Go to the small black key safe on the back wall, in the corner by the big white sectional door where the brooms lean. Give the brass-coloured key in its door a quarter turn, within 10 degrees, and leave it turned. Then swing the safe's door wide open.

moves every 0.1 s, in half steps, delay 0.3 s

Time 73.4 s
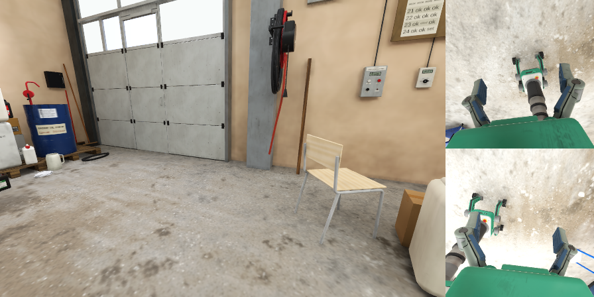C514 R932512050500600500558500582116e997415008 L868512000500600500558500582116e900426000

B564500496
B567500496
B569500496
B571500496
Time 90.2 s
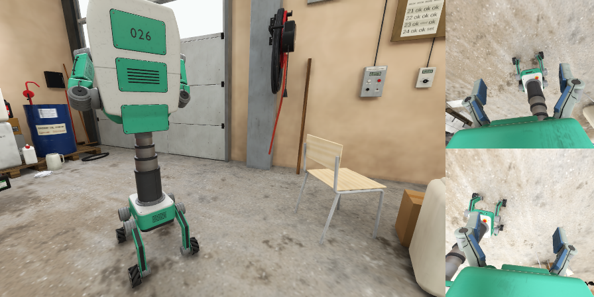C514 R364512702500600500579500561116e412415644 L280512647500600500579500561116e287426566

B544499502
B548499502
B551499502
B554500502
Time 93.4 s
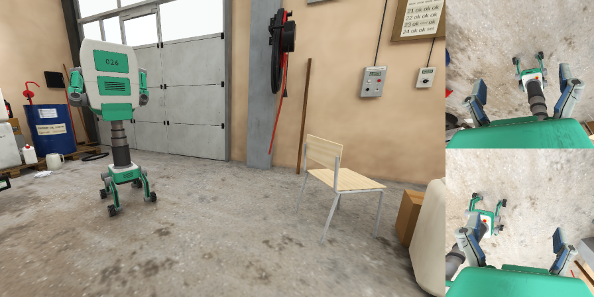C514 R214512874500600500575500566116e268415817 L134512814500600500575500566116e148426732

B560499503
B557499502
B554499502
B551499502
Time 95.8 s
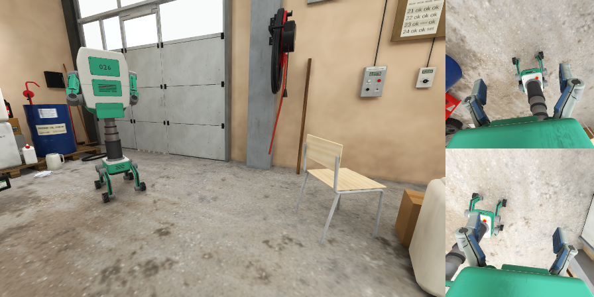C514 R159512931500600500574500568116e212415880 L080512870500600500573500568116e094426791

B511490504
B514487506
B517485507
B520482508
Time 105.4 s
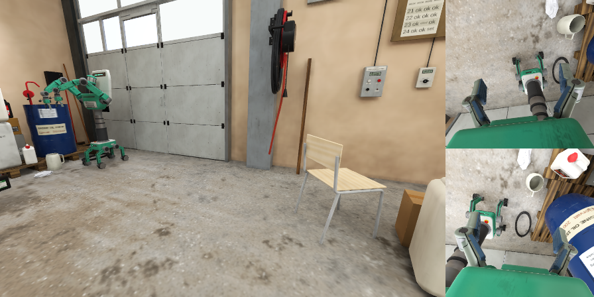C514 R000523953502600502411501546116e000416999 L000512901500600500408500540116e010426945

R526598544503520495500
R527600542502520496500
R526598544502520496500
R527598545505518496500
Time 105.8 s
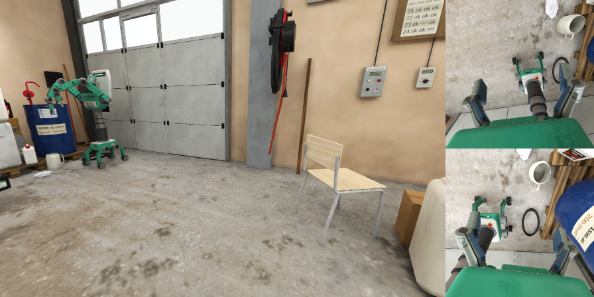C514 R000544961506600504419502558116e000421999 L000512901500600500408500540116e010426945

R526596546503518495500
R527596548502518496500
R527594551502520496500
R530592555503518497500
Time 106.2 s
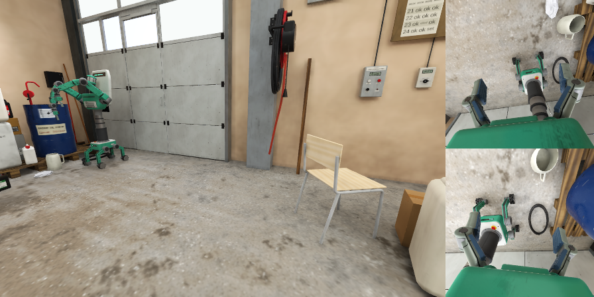C514 R000566970509599505428503569116e000432999 L000512901500600500408500540116e010426945

R530588561503518497500
R531584565502516496500
R530578571502516496500
R531574575502516496500
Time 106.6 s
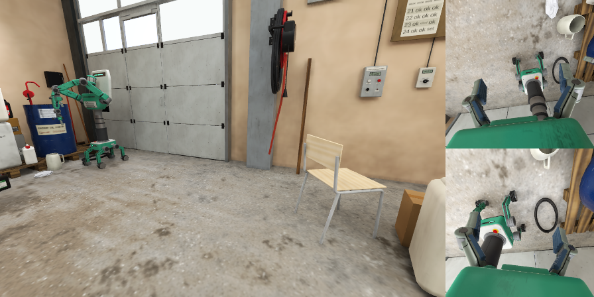C514 R000586981513599506438504578116e000446993 L000512901500600500408500540116e010426945

R533572580503516497500
R534570581503514497500
R532568582502514499500
R534566584500514497500
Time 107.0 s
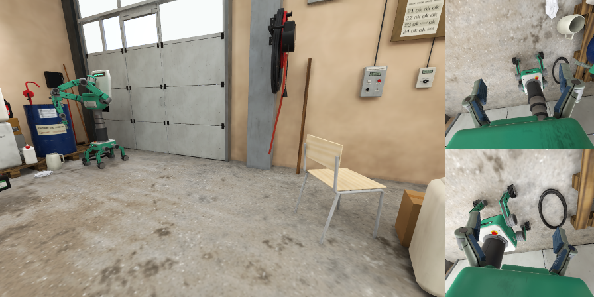C514 R000603996517598506448504585116e000463991 L000512901500600500408500540116e010426945

R533564587502514496500
R532564585502514496500e471600537
R532564585503514497500e473596543
R534564584503514497500e475598555
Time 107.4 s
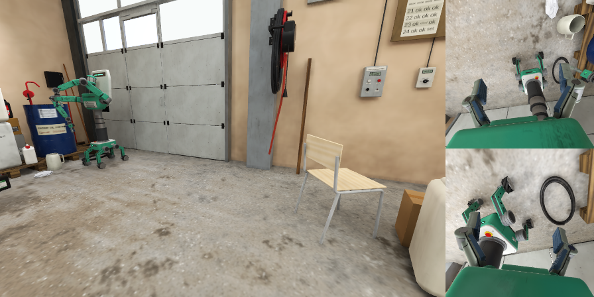C514 R000618999519598505457504590116e000483994 L000512901500600500408500540116e010426945

R532564585503514497500e478598565
R534566584500512497500e484596568
R534564584500514497500
R534564584502514496500
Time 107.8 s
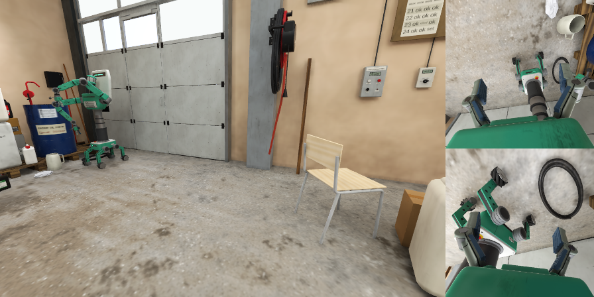C514 R000633999522597506466502594116e000503999 L000512901500600500408500540116e010426945

R532564585502514496500
R532564585502514496500
R532564585503514497500
R531562581502514499500
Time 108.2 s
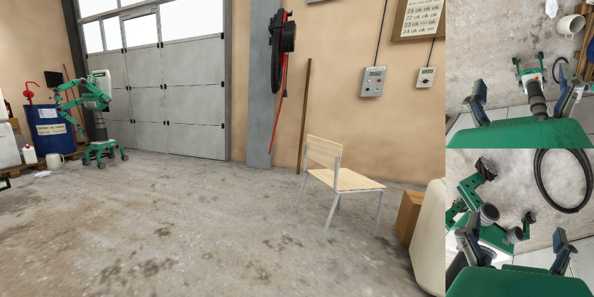C514 R000647999525597505475502597116e000523999 L000512901500600500408500540116e010426945

R526552569502510499500
R521538553500508497500
R514524533500506497500
R508512522
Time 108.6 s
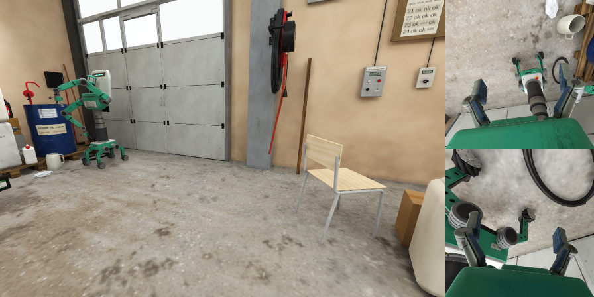C514 R000661999527596504485500599116e000539999 L000512901500600500408500540116e010427945

R505506512500502500500
hold
hold
hold
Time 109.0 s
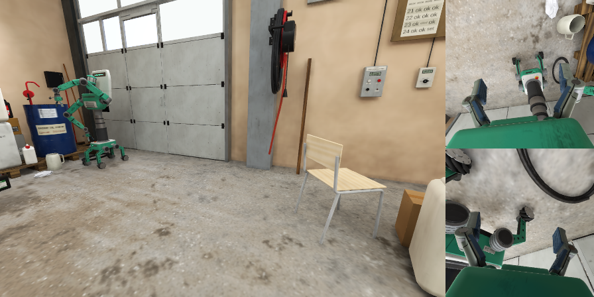C514 R000666999529596503488500599116e000546999 L000512901500600500408500540116e010427945

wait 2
R504494499
hold
R502496499
hold
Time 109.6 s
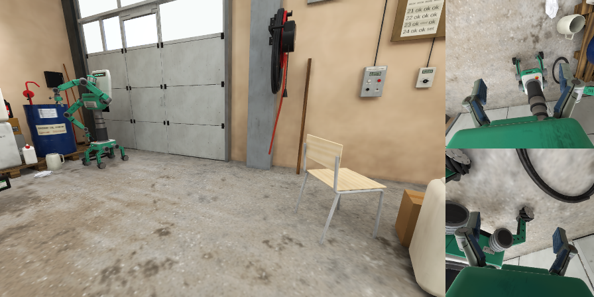C514 R000666999529596503489500599116e000546999 L000512901500600500408500540116e010427945

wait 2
R501502502 L503502500
R501512502e500516497 L503512500e496520498
R501524502e500528497 L504524502e497534500
R502536499e499538498 L503536503e497544500
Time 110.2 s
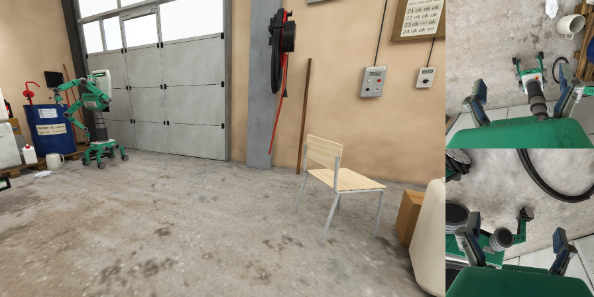C514 R000666999529596503489500599116e000546999 L000512901500600500408500540116e010427945

R500544500e501544502 L501542502e496546498
R500552500e505550503 L503552500e492552496
R500548500e503548503 L503548500e493550498
R501544502e501546502 L504546502e496548498
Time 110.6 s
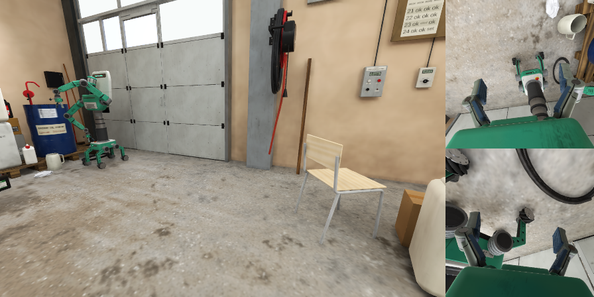C514 R000671999529596503489500599116e000551999 L000517901500600500408500540116e010432945

R501538502e500542500 L503538503e497546500
R501538502e500542500 L503538500e496546498
R502536499e498540501 L503536500e497546500
R501540502e500542500 L503540500e496548498
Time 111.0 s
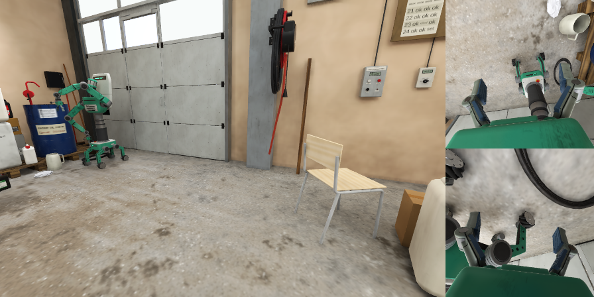C514 R000682999529596503489500599116e000561999 L000528901500600500408500540116e009441945

R500542500e500544500 L501540502e496548498
R500542500e501544502 L501542502e496548498
R502538499e498542501 L504540502e497546500
R501538502e500542500 L504538502e497546500
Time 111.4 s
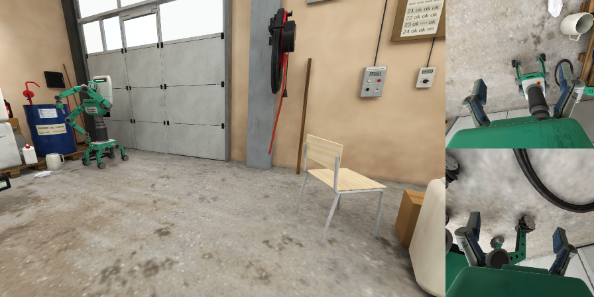C514 R000691999529596503489500599116e000570999 L000537901500600500408500540116e009450945

R501538502e500542500 L503538500e497546500
R500542500e501544502 L501542502e494548499
R500540500e500542500 L503540500e496548498
R500540500e500544500 L503540500e496546498
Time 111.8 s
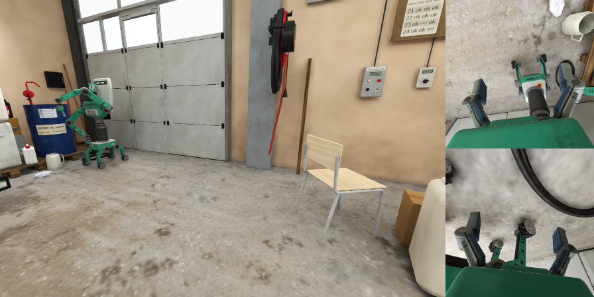C514 R000700999529596503489500599116e000579999 L000546901500600500408500540116e009459945

R503538500e500542500 L503538500e496546498
R502540499e500542500 L501538502e496546498
R500534500e497540500 L501534502e497544500
R500526500e493534498 L503526500e498542501
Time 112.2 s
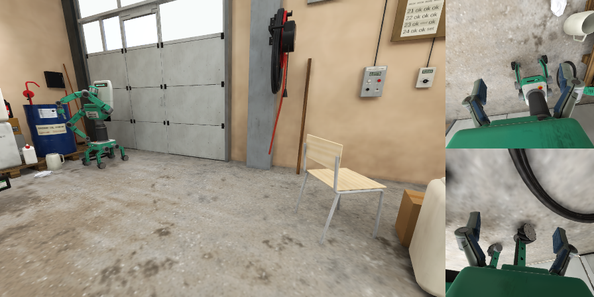C514 R000709999529596503489500599116e000588999 L000554901500600500408500540116e009468945

R500514500e494522499 L503514500e498528501
R500504500
hold
hold
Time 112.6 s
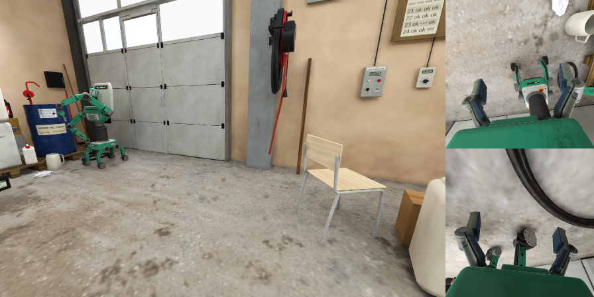C514 R000716999529596503489500599116e000596999 L000562901500600500408500540116e009477945

hold
hold
R502508509498486504496
R504518517495472507492
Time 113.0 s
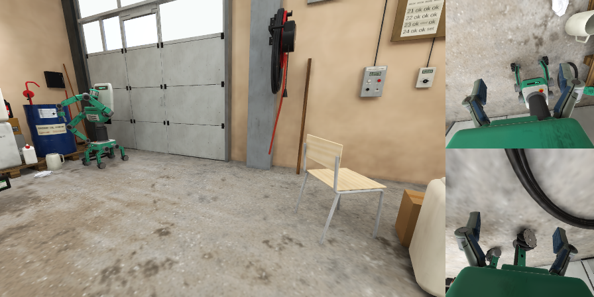C514 R000717999529596503489500599116e000597999 L000563901500600500408500540116e010478945

R506524523494464508500
R505524525493464511490
R506524523493464511500
R504524523493464511496
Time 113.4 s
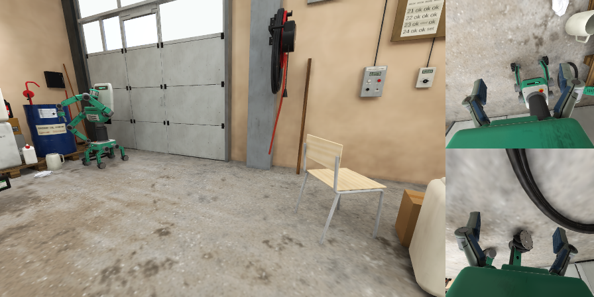C514 R000719999526596504479501598114e000599999 L000563901500600500408500540116e010478945

R504524523495464509500
R504522523495464509496
R506522523495464509500
R506524523495464509496
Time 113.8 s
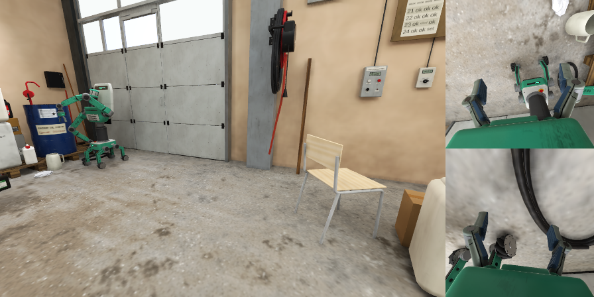C514 R000725999519598505455504589100e000607999 L000563901500600500408500540116e010478945

R505524525495464509500
R504524523492464509496
R505522522492464509500
R506522523495464509496
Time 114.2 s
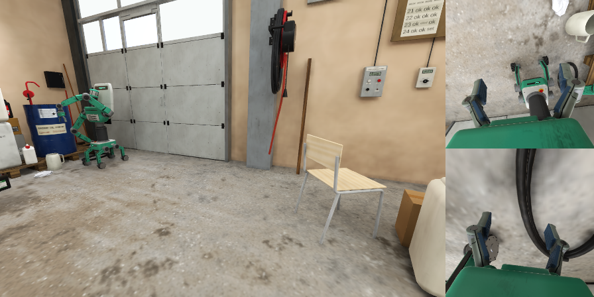C514 R000730999511599505433504574092e000614999 L000563901500600500408500540116e009478945

R505522522495464509500
R504528520495468509500
R503544513495480507500
R502562506
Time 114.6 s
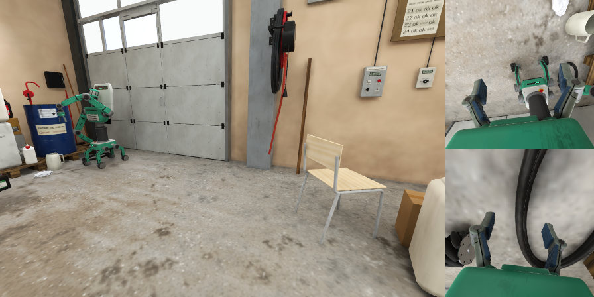C514 R000735999504600502416502554084e000620999 L000563901500600500408500540116e009478945

R501562502
R500552500
R500536500
R500524500
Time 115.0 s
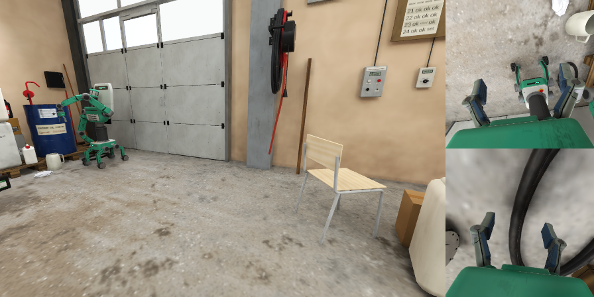C514 R000745999500600499408501540084e000626999 L000563901500600500408500540116e009478945

R500512500
hold
hold
R500496500500500500460
